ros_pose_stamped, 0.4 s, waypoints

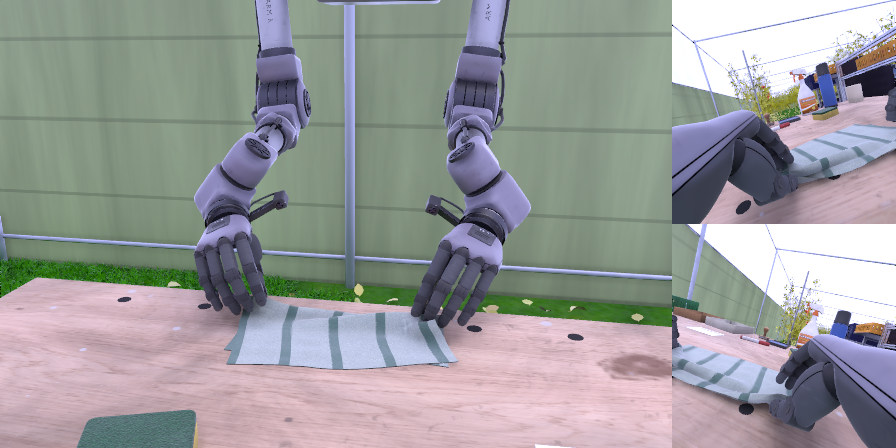R 580 -109 26, 46 43 -78, 86 -1 51, 23, tips 15 30 124, 22 67 125, 5 68 126, -12 65 123, -32 67 111. L 581 105 25, 46 -44 -77, -86 0 -51, 17, tips 15 -31 124, 22 -62 128, 5 -64 127, -12 -66 123, -32 -66 111. Base. Camera 1323 104 359, -95 -14 -29, -14 99 -1
right_pose: {position: {x: 0.5800, y: -0.1086, z: 0.0258}, orientation: {x: 0.627, y: 0.704, z: 0.334, w: 0.031}}
right_gripper: {position: 0.0227}
right_thumb: {thumb_x: 0.0154, thumb_y: 0.0298, thumb_z: 0.1240}
right_index: {index_x: 0.0222, index_y: 0.0669, index_z: 0.1254}
right_middle: {middle_x: 0.0050, middle_y: 0.0682, middle_z: 0.1256}
right_ring: {ring_x: -0.0123, ring_y: 0.0648, ring_z: 0.1226}
right_little: {little_x: -0.0323, little_y: 0.0672, little_z: 0.1109}
left_pose: {position: {x: 0.5810, y: 0.1049, z: 0.0252}, orientation: {x: -0.621, y: 0.708, z: -0.336, w: 0.027}}
left_gripper: {position: 0.0169}
left_thumb: {thumb_x: 0.0152, thumb_y: -0.0307, thumb_z: 0.1244}
left_index: {index_x: 0.0217, index_y: -0.0615, index_z: 0.1277}
left_middle: {middle_x: 0.0050, middle_y: -0.0636, middle_z: 0.1265}
left_ring: {ring_x: -0.0124, ring_y: -0.0659, ring_z: 0.1232}
left_little: {little_x: -0.0320, little_y: -0.0661, little_z: 0.1112}
base: {forward: 0.0000, left: 0.0000, turn_left: 0.000}

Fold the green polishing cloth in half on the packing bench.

right_pose: {position: {x: 0.5800, y: -0.1087, z: 0.0259}, orientation: {x: 0.627, y: 0.704, z: 0.334, w: 0.031}}
right_gripper: {position: 0.0524}
right_thumb: {thumb_x: 0.0149, thumb_y: 0.0114, thumb_z: 0.1245}
right_index: {index_x: 0.0232, index_y: 0.0791, index_z: 0.1256}
right_middle: {middle_x: 0.0050, middle_y: 0.0796, middle_z: 0.1253}
right_ring: {ring_x: -0.0137, ring_y: 0.0801, ring_z: 0.1216}
right_little: {little_x: -0.0349, little_y: 0.0798, little_z: 0.1096}
left_pose: {position: {x: 0.5814, y: 0.1049, z: 0.0257}, orientation: {x: -0.621, y: 0.708, z: -0.336, w: 0.027}}
left_gripper: {position: 0.0528}
left_thumb: {thumb_x: 0.0149, thumb_y: -0.0114, thumb_z: 0.1243}
left_index: {index_x: 0.0232, index_y: -0.0794, index_z: 0.1258}
left_middle: {middle_x: 0.0050, middle_y: -0.0800, middle_z: 0.1254}
left_ring: {ring_x: -0.0139, ring_y: -0.0800, ring_z: 0.1220}
left_little: {little_x: -0.0348, little_y: -0.0796, little_z: 0.1096}
base: {forward: 0.0001, left: 0.0000, turn_left: 0.000}
